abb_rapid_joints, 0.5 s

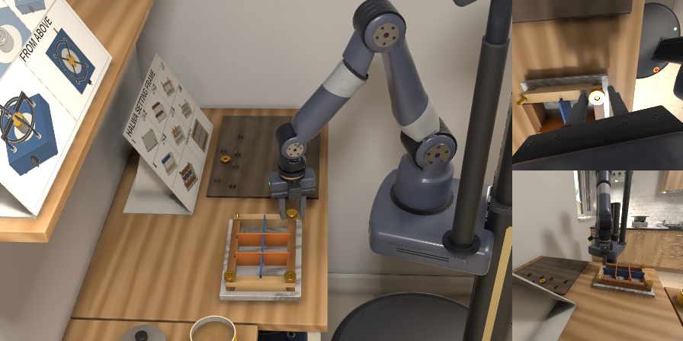R joints -30 28 111 0 41 92, 359 176 914, 1 0 -100, -88 -47 -1, 39. Torso joints 521. Base. Camera -83 1519 2138, 29 -74 -61, -94 -34 -4
MoveAbsJ [-30.4,28.3,110.5,-0.1,40.8,92.2], vmax, fine, tool0;
g_MoveTo 38.9;
Set_torso [520.9];
Set_base [0.0,0.0,0.0];

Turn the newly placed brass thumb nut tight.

MoveAbsJ [-30.2,28.3,110.5,0.3,40.9,26.3], vmax, fine, tool0;
Set_base [0.1,-0.1,0.0];
